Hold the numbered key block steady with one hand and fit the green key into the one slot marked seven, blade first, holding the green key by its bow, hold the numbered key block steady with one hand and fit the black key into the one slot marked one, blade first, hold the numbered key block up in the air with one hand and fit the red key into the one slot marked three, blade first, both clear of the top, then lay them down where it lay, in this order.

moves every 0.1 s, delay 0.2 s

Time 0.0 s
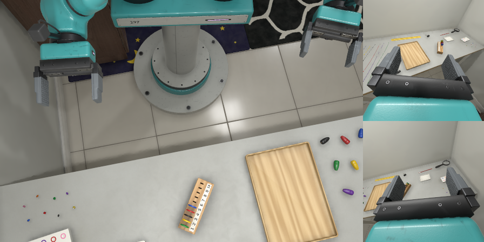C576 R448655296508512401400500492094 L585677329475515404404505526094

hold
R501501498
R504502494501501499500
R508504488501502499500
R513508481502504498500
R520513474503505497500
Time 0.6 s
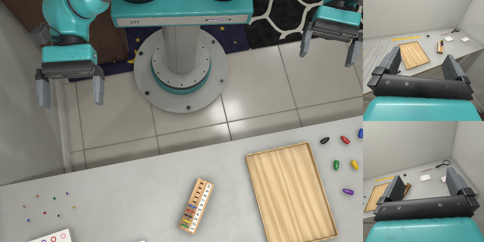C576 R450656293506513401400501494094 L585677329475515404404506526094

R527518468504506497500
R532523466505507497500
R538529466506508496500
R540532469506508497500
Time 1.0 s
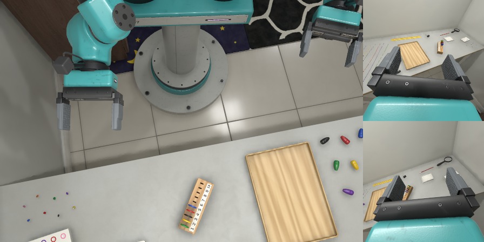C576 R461664280498519402400506503094 L585677329475515404404506526094

R542536472507507497500
R543538477507507497500
R543540481507507498500
R543541485508506499500
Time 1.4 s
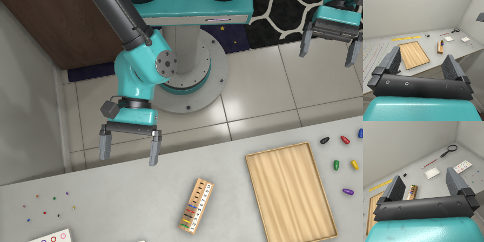C576 R479679267488529405402510516094 L585677329475515404404506526094

R543543488508506499500
R542545492508506499500
R541547496508505499500
R539547500508505499500
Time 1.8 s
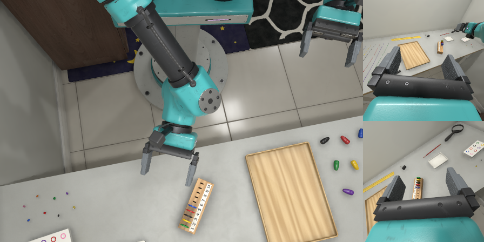C576 R498698262479541411404509527094 L585677329475515404404506526094

R537548502509504500500
R533546504508504501500
R526541506507503501500
R518534506506502501500
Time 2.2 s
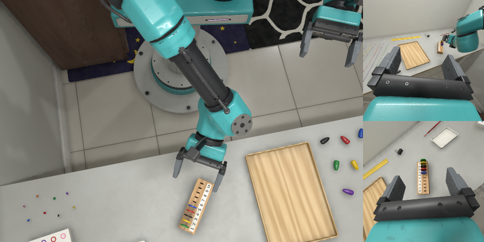C576 R515719263472551419406505535094 L585677329475515404404506526094

R512528506505501501500
R507521505
R503513503502500500500
R501507501
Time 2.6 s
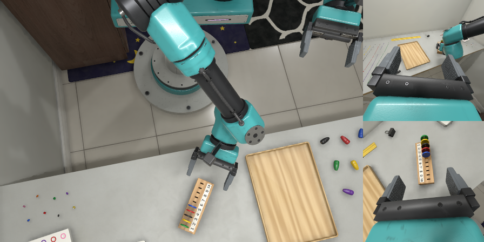C576 R521732266470557423407501537094 L585677329475515404404506526094

R500502500
hold
hold
R500501499500500500495
R498506497
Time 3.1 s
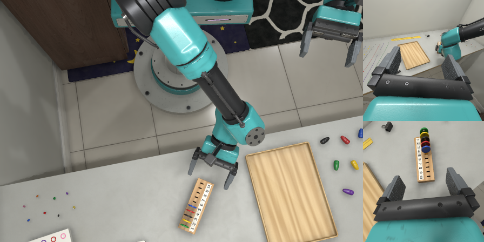C576 R521734266470558424407500537094 L585677329475515404404506526094

R496513493500501501485
R495519490
R495522489500501500485
R495519491
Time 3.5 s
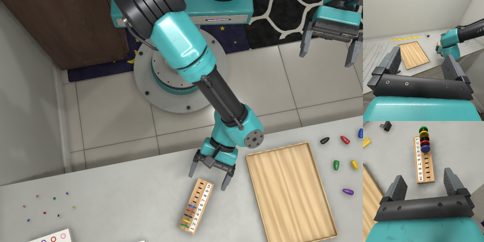C576 R520738264469557424407499538078 L585677329475515404404506526094

R497515494
hold
R500502499
hold
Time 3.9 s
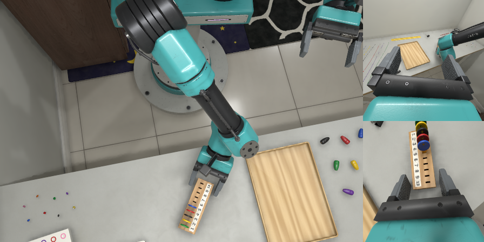C576 R518745260468557424408500538065 L585677329475515404404506526094

R500501500500500500460
R500500500500500500460
R500500500500500500460
R500500500500500500460
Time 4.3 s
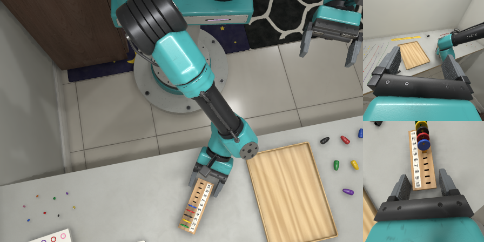C576 R518745260468557424408500538057 L585677329475515404404506526094

R500500500500500500490
R500500500500500500490
R500500500500500500490
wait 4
R499495501500497500500
R497491503500493500500
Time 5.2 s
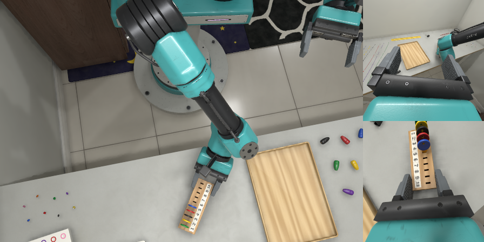C576 R518745260468557424408500538050 L585677329475515404404506526094

R494490506500487500500
R492493509500482500500
R490495510499479500500
R490498511499478500500
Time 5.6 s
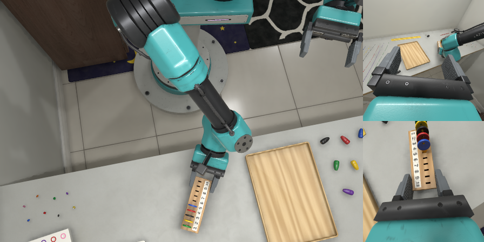C576 R516742262483558420402500520050 L585677329475515404404506526094

R490499512499477500500
R490499512499477500500
R490499512500477500500
R489499513500477501500
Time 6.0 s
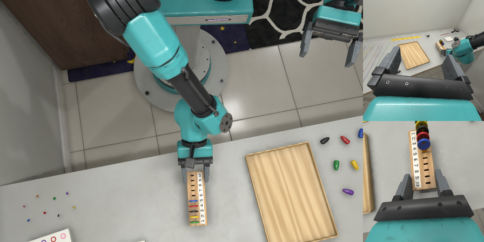C576 R511742267512557419401500485050 L585677329475515404404506526094

R489499513499477500500
R490500513499477500500
R492503511500481500500
R493505509500485499500
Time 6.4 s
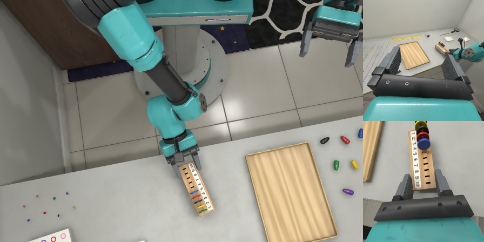C576 R507742273539558429413499452050 L585677329475515404404506526094

R496507506499491499500
R498508502
hold
R500501499
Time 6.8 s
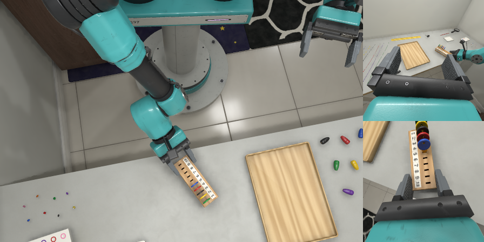C576 R505745276549558435421500439050 L585677329475515404404506526094

R500500499500500500500
R500500500
L500500499500500500495
L500499497499501500500
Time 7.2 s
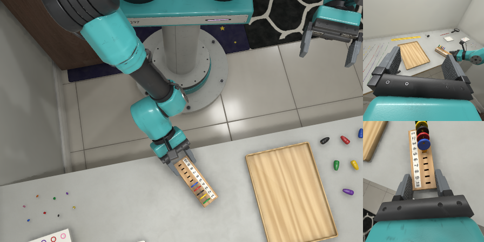C576 R505745276550558435421500439050 L585677329475515404404506526094

L499498492498503499490
L499495485496506498500
L498493477494509498495
L495492469492513497500
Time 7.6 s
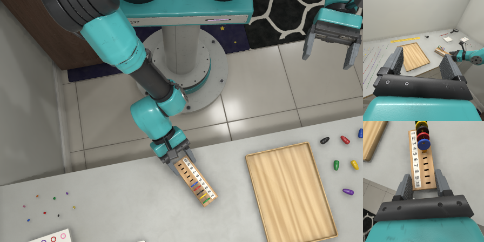C576 R505745276550558435421500439050 L585676326470512405405508531084

L492492462490516496495
L487492453487521495500
L482494448486525494495
L476499447486527493500
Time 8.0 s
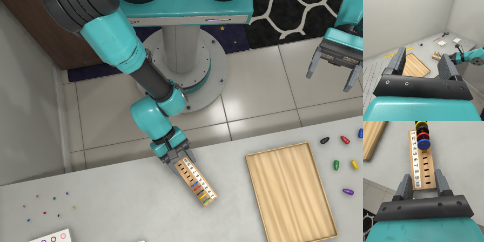C576 R505745276550558435421500439050 L583673312452503412414517547074

L472503451487528492495
L469509453488529492500
L466514456489529491495
L463520461491528490500
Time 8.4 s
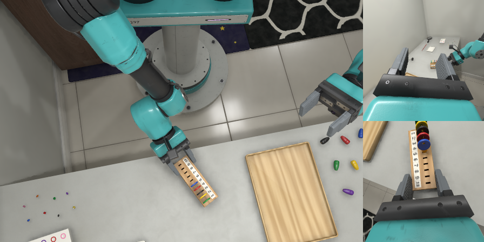C576 R505745276549558435421500439050 L570674286417495445448541575064

L462525464493527489495
L462530467494527488500
L462533470494526487495
L461535473495525485500
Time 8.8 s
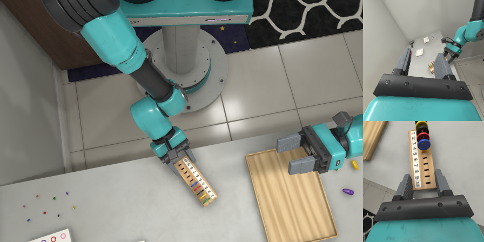C576 R505745276549558435421500439050 L554685270401507486492555583054

L461538476496524484495
L461540480497522483500
L462542482498521482495
L465540486499518483500
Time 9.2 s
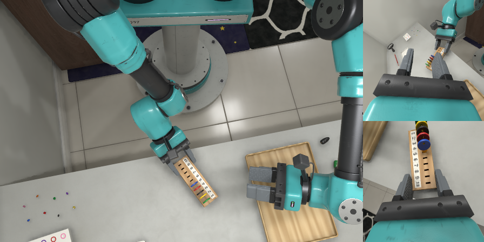C576 R505745276549558435420500439050 L537702259407530522536556575044

L469539490500515484500
L474535494500513485500
L479531497500510487500
L484526500501507491500
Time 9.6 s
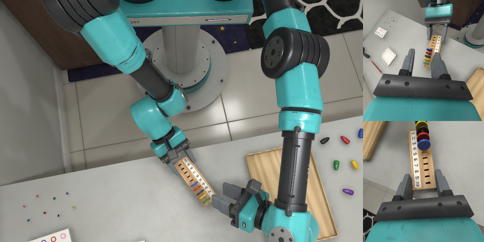C576 R505745276549558435421500439050 L524719254426551543566543562039

L491520501501504494500
L495514501501502496500
L497508502501501499500
hold
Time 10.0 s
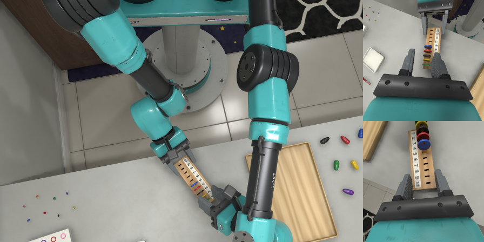C576 R505745276549558435421500439050 L519728255435558549574535557039

hold
L501500500
hold
L500501500
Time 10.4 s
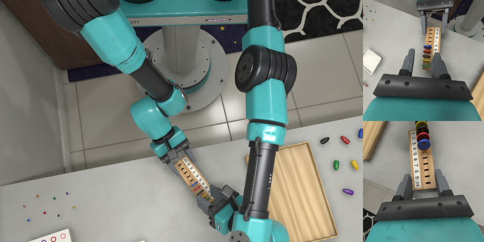C576 R505745276549558435421500439050 L519729255435558550574535557039

L501506500
L502512500501499499500
L502516500
L501517500
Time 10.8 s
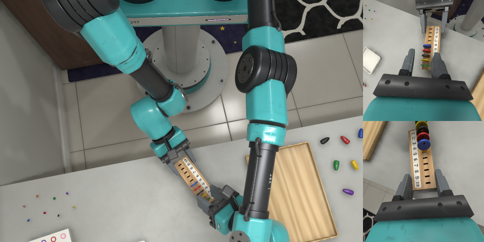C576 R505745276549558435421500439050 L519732255435558550574534558039

L500515500
L500511500
hold
L500501500500499500500
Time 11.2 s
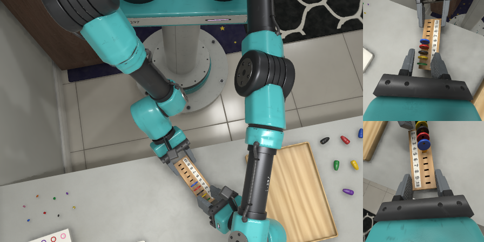C576 R505745276549558435421500439050 L520738255435558550574534558039

L500500500500499500481
hold
hold
hold
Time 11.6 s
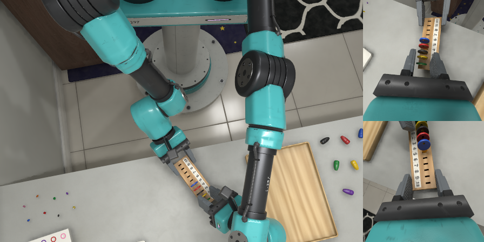C576 R505745276549558435421500439050 L520738255435558549574534559025

L500500500
L500500500500500500493
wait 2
L500495500
L500490500
L500483500
L500479500
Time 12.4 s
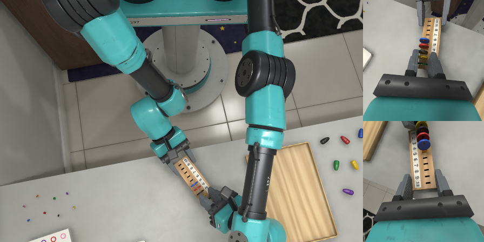C576 R505745276549558435421500439050 L520737255435558549574534559024

L500475500
L500476500
L499480501
L498484503
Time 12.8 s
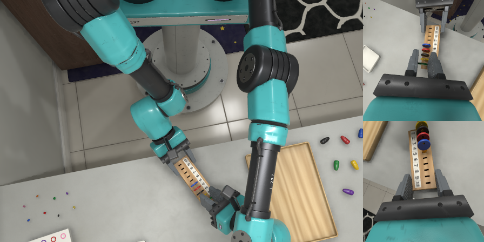C576 R505745276549558435421500439050 L520728255435558549574534559024

L492490510
L487493517
L484496521
L484499521
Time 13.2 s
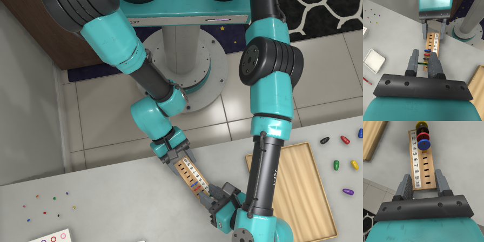C576 R505745276549558435421500439050 L518722257435558549574534559024

L484502521
L485505520
L488510516
L493514510
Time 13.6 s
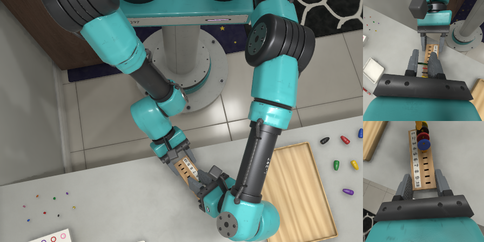C576 R505745276549558435421500439050 L510722267435558549574534559024

L496517505
L498517503
L500514501
L500511500
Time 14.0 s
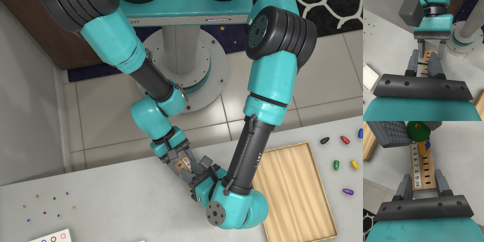C576 R505745276549558435421500439050 L507728271435558549574534559024

L500508500
L500507500
L500506500
L500505500
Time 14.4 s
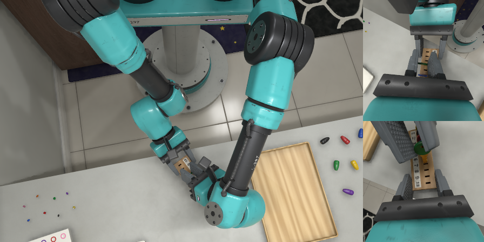C576 R505745276549558435421500439050 L507732271435558549574534559024

hold
hold
hold
L500505500
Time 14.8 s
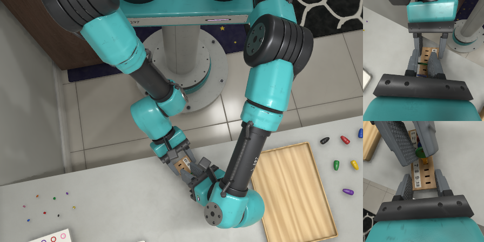C576 R505745276549558435421500439050 L507734271435558549574534559024

L500510500
L500510500
L500507500500500500513
L500505500
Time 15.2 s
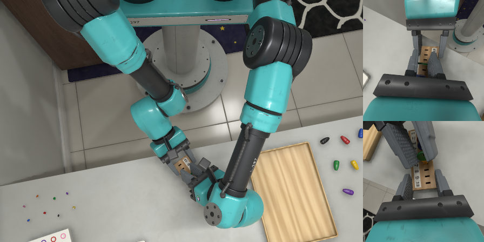C576 R505745276549558435421500439050 L507737271435558549574534559024

hold
hold
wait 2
L503495496
L507490490
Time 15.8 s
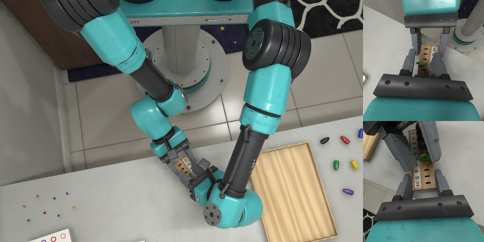C576 R505745276549558435421500439050 L507738271435558549574534559037

L513490483
L517494479
L516497480
L512500484
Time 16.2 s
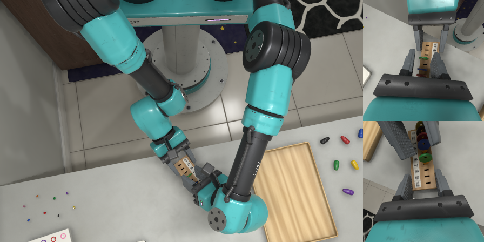C576 R505745276549558435421500439050 L511735266435558549574534559037

L506500491
hold
hold
hold
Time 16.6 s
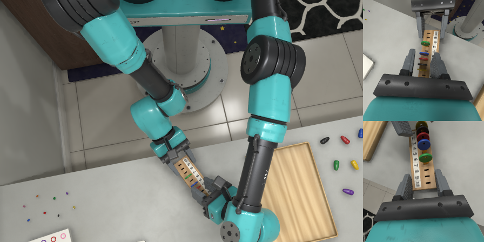C576 R505745276549558435421500439050 L515734260435558549574534559037

L500504500
L499508500500501500500
L499509500
L499507500
